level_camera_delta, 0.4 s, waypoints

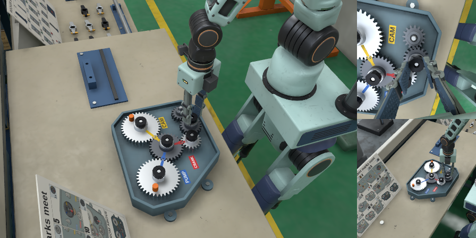R 90 726 652, 0 100 1, 71 0 70, 31. Base. Camera 828, 5 75 65, 100 -7 0

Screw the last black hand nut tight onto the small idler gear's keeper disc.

R500500500500500500514
